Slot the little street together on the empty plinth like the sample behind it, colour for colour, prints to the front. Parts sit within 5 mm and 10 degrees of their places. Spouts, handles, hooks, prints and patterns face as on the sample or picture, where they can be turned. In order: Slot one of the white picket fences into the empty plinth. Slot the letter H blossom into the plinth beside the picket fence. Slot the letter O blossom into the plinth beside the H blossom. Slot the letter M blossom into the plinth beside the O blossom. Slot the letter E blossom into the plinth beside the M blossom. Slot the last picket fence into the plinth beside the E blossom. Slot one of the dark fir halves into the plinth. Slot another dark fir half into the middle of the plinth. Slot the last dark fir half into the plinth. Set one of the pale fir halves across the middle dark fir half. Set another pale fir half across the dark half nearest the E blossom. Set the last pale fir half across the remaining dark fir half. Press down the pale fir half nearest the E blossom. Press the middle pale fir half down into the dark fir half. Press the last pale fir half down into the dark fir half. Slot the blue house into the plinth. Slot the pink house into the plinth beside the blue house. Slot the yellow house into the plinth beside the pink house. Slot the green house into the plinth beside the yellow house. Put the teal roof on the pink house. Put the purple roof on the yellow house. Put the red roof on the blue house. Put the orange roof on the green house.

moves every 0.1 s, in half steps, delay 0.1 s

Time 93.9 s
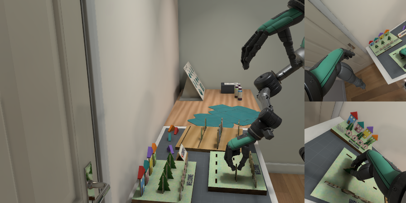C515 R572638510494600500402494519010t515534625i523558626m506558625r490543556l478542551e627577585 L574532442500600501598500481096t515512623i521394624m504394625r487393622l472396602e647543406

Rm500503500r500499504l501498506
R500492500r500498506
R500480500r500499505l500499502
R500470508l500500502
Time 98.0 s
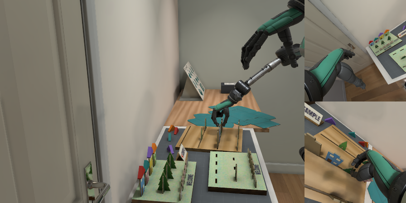C515 R583635628499600499404499530015t515532625i524562626m506562625r490540566l479539560e677553656 L574532442500600501598500481096t515512623i521394624m504394625r487393622l472396602e647543406

Rt500505500i500493499m500495500
Rt500505500m500495500
Rt500500499i500499500m500495500
Rt500506498i499498499m500498499
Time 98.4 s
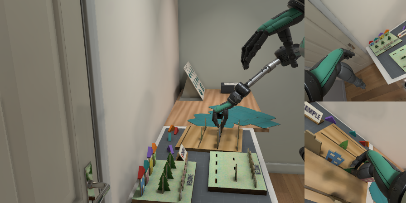C515 R583638628498600499404499530001t515538625i524553626m506555626r490540566l479539560e676553656 L574532442500600501598500481096t515512623i521394624m504394625r487393622l472396602e647543406

Rt501511496i498496498m500497498r500500498l500501498
Rt502516495i498493498m499496497r500500497l501500497
hold
Ri498492497m499494497r500500497l501500497
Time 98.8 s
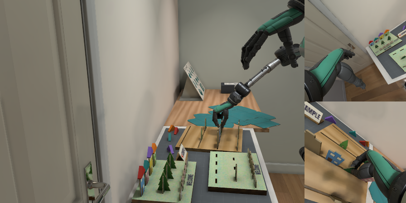C515 R583638628498600499404499530000t515539624i524554626m506554626r490540564l479539558e676553656 L574532442500600501598500481096t515512623i521394624m504394625r487393622l472396602e647543406

R500492500r500500497
R500480500t501513495l500500498
R500464500r500500497l500500498
R500452498
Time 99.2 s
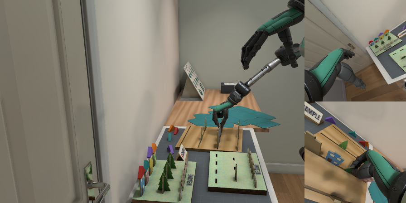C515 R583636628498600500404499530000t515539624i523553626m506554625r491540561l479539555e677552656 L574532442500600501598500481096t515512623i521394624m504394625r487393622l472396602e647543406

R499436494500498500500i499493497r500501497l500501498
R499420487
R497408475500498500500
R498404459500498500500r499501499l500501499
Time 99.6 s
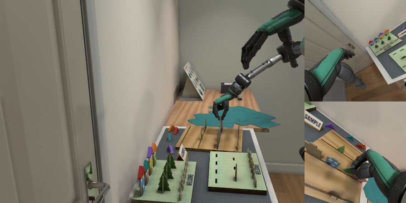C515 R583626627498600500404499529000t514539624i524553625m506554625r491540558l479540553e680548657 L574532442500600501598500481096t515512623i521394624m504394625r487393622l472396602e647543406

R496412440
R494426421502498502500
R493448405r500501499l500501499
R493466396500498500500e434518484
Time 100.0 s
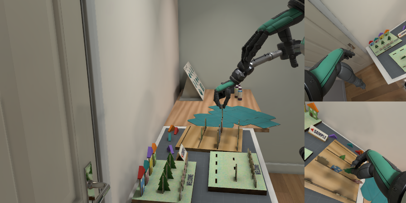C515 R583608618498600500404498528000t514539624i524553625m506554625r490541557l479541552e677546657 L574532442500600501598500481096t515512623i521394624m504394625r487393622l472396602e647543406

R492486392500498500500e423522478
R490500390500496500500r500501499e417528469
R492512388e416536460
R494520391500498502500e418536452
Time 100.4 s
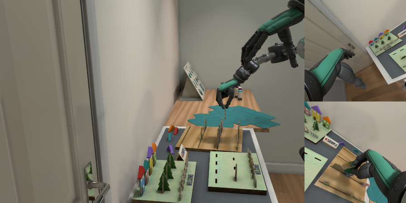C515 R581602594497600500404497526000t514539624i524553625m506554625r490542556l478542551e663551653 L574532442500600501598500481096t515512623i521394624m504394625r487393622l472396602e647543406

R494528391502498502500
R493534394502498502500
R493538394
R495542397500498502500
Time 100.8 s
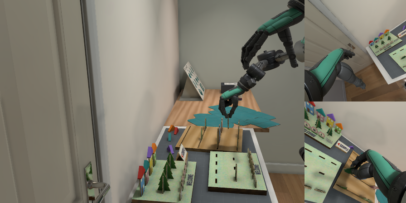C515 R580608572496600501403496525000t514539624i524553625m506554625r490543556l478542551e646559641 L574532442500600501598500481096t515512623i521394624m504394625r487393622l472396602e647543406

R494546399e444536423
R493550403500498502500e451532420
R495552407500496502500
R496554411
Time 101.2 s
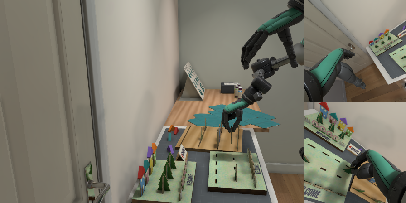C515 R578617551495600501403495524000t514539624i524553625m506554625r490543556l478542551e635567626 L574532442500600501598500481096t515512623i521394624m504394625r487393622l472396602e647543406

R495550423500498502500
R496546438
R499538457
R499530473500498502500e493508472
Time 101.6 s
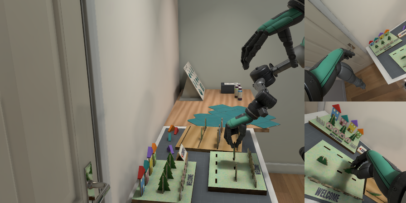C515 R578627535494600501403494522000t514539624i524553625m506554625r490543556l478542551e630574611 L574532442500600501598500481096t515512623i521394624m504394625r487393622l472396602e647543406

R499518487
hold
hold
hold
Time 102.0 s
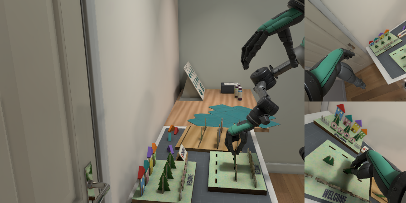C515 R577632531494600501403494522000t514539624i524553625m506554625r490543556l478542551e630575607 L574532442500600501598500481096t515512623i521394624m504394625r487393622l472396602e647543406

R500504500500504500500
R500510500498506500500
R500510500498506500500
R500508502
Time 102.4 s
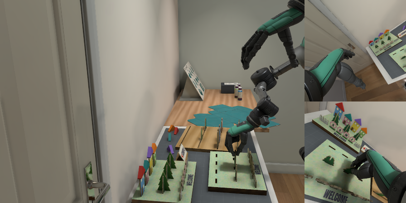C515 R577633531494600500403494524000t514539624i524553625m506554625r490543556l478542551e630575607 L574532442500600501598500481096t515512623i521394624m504394625r487393622l472396602e647543406

R500508502500502500500
R500512500t503513496
R500514500
R500516500
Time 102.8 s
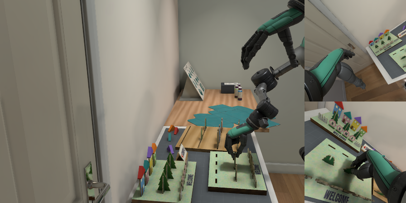C515 R577635531494600500403494525000t515539624i524553625m506554625r490543556l478542551e630576606 L574532442500600501598500481096t515512623i521394624m504394625r487393622l472396602e647543406

R500514500
R502512500
R502508500
hold
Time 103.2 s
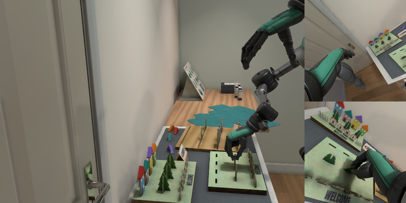C515 R577637531494600500403494525000t515540624i524553625m506554625r490543556l478542551e631577606 L574532442500600501598500481096t515512623i521394624m504394625r487393622l472396602e647543406

hold
R500502500t501507498i499496499m500497499
R500500500t500499500i500499500m500499500
Ri500501500m500501500
Rt500498500i500502500m500502500
Rt500499500i500503500m500503500
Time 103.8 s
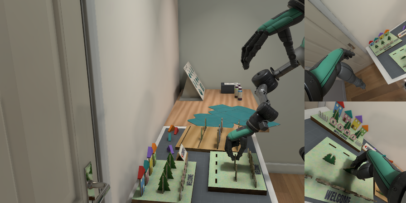C515 R577638531494600500403494525002t515538625i524554626m506554626r490543556l478542551e631577606 L574532442500600501598500481096t515512623i521394624m504394625r487393622l472396602e647543406

Rt500498500i500503500m500503500
Rt500494500i500507500m500506500r500500503l501498502
Rr500499504l500499503
Rr500498507l501498506
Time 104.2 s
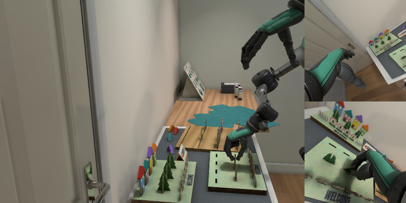C515 R577638531494600500403494525011t515534625i524559626m506560626r490542557l479541552e631578606 L574532442500600501598500481096t515512623i521394624m504394625r487393622l472396602e647543406

R500494500l500499504
R500482500r500500504
R499468504r500500502l500500502
R500458510r500500502
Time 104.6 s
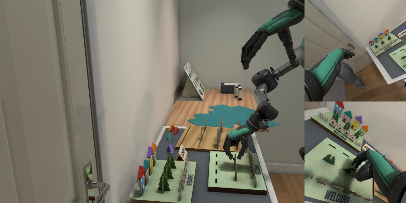C515 R577636531494600500403494525016t515531625i524562626m506562626r490541563l478540557e631577606 L574532442500600501598500481096t515512623i521394624m504394625r487393622l472396602e647543406

R499454526e496478530
R495454554r500500502l500500501e502472549
R494460578500502498500l500500501e516470571
R492468600e530470584
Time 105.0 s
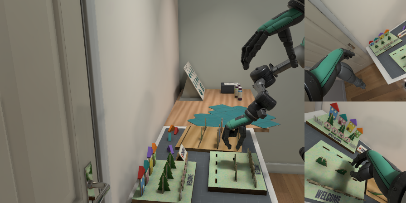C515 R577627539494600500403494525016t515531625i524562626m506562626r490541566l478540558e630573612 L574532442500600501598500481096t515512623i521394624m504394625r487393622l472396602e647544406

R492474611e541468590
R493480615500500498500e549468588
R493484615e554468583
R492490617500502498500e558466575
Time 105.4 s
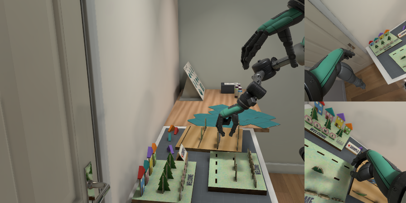C515 R575622558494600500404495526016t515531625i524562626m506562626r490541566l478540559e638567629 L574532442500600501598500481096t515512623i521394624m504394625r487393622l472396602e647543406

R492494617500502498500e560466567
R490492616
R492496617498500498500
R492498617
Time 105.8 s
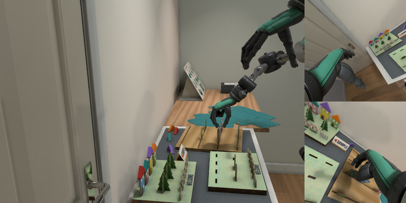C515 R573620581495600500404496527016t515531625i524562626m506562626r490541566l478540559e650560643 L574532442500600501598500481096t515512623i521394624m504394625r487393622l472396602e647543406

R492500617500502498500
R493502615
R493504615e548470526
R492506617e543472521
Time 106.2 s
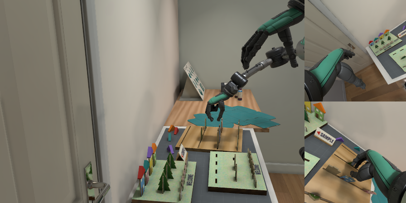C515 R571620608497600500404497527016t515531625i524562626m506562626r490541566l478540559e662555652 L574532442500600501598500481096t515512623i521394624m504394625r487393622l472396602e647543406

R492508617e538478516
R493512615498502498500e532482513
R493514613
R493518611
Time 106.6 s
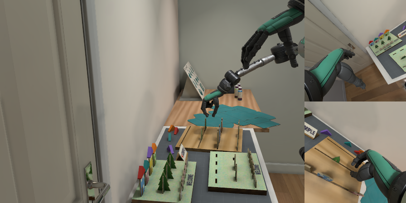C515 R570622632498600500404498528016t515531625i524562626m506562626r490541566l478540559e670550655 L574532442500600501598500481096t515512623i521394624m504394625r487393622l472396602e647543406

R494520601
R495524585
R496524560
R497524536
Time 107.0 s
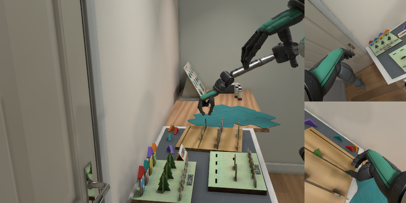C515 R568627651498600499404498528016t515531625i524562626m506562626r490541566l478540559e672549656 L574532442500600501598501481096t515512623i521394624m504394625r487393622l472396602e647543406

R498520518502500498500
hold
hold
hold
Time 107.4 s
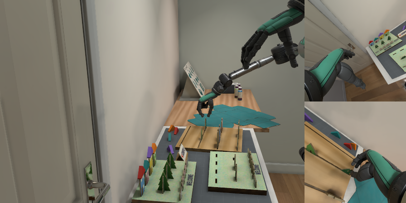C515 R568630654499600500404499528016t515531625i524562626m506562626r490541566l478540559e671551655 L574532442500600501598500481096t515512623i521394624m504394625r487393622l472396602e647543406

hold
R500510502498502500500
R500520502
R498528500
R500530500t500504500i499496500m500497500
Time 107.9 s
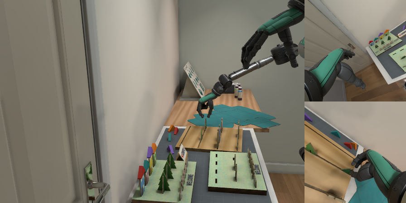C515 R568631655499600500404499529016t515531625i524562626m506562626r490541566l478540559e670551655 L574532442500600501598500481096t515512623i521394624m504394625r487393622l472396602e647543406

R500526500t500506500i499494500m500494500
R500518500t500506500i500493500
R500510500t500506500i500493500m501494500
Rt500506500i500493500m501494500
